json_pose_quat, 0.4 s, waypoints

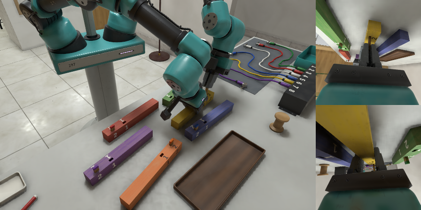R 729 125 28, -15 46 -88, -95 -31 0, 30. L 696 206 72, 15 -41 -90, 95 32 1, 5. Camera 1138 -262 489, -66 39 -64, 50 86 1
{"right": {"position": [0.729, 0.125, 0.028], "rotation": [0.147, -0.785, 0.568, 0.200], "gripper": 0.030}, "left": {"position": [0.696, 0.206, 0.072], "rotation": [0.184, 0.569, 0.791, -0.126], "gripper": 0.005}}

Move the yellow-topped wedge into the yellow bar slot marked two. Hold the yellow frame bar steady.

{"right": {"position": [0.729, 0.125, 0.027], "gripper": 0.001}, "left": {"position": [0.696, 0.206, 0.052], "gripper": 0.020}}
